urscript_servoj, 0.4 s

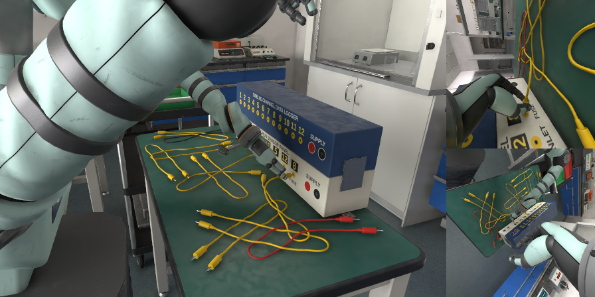R joints 136 54 -68 77 152 -121 -1, 499 -99 453, 46 -39 -80, 0 90 -44, 8, tips 13 24 105, 13 54 105, 6 37 63. L joints 101 68 -107 105 42 -9 8, 601 143 56, 66 -1 -75, -5 100 -5, 1, tips 14 -30 104, 13 -50 105, 5 -37 53. Torso joints 179. Base. Camera 255 -554 458, 24 89 -39, 97 -26 -1
servoj([2.3669, 0.9404, -1.1825, 1.3470, 2.6599, -2.1190, -0.0224]) # right
rq_move(230) # right
set_thumb([0.013, 0.024, 0.105]) # right
set_index([0.013, 0.054, 0.105]) # right
set_middle([0.006, 0.037, 0.063]) # right
servoj([1.7698, 1.1805, -1.8627, 1.8394, 0.7413, -0.1570, 0.1478]) # left
rq_move(250) # left
set_thumb([0.014, -0.030, 0.104]) # left
set_index([0.013, -0.050, 0.105]) # left
set_middle([0.005, -0.037, 0.053]) # left
set_torso([0.179])
set_base([0.000, 0.000, 0.0000])

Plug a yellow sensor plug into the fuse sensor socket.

servoj([2.3658, 0.9395, -1.1824, 1.3450, 2.6591, -2.1190, -0.0239]) # right
rq_move(231) # right
set_thumb([0.013, 0.025, 0.105]) # right
set_index([0.013, 0.054, 0.106]) # right
set_middle([0.005, 0.037, 0.062]) # right
servoj([1.7745, 1.1748, -1.8715, 1.8261, 0.7426, -0.1461, 0.1436]) # left
rq_move(254) # left
set_thumb([0.014, -0.045, 0.099]) # left
set_index([0.016, -0.035, 0.100]) # left
set_middle([0.005, -0.037, 0.054]) # left
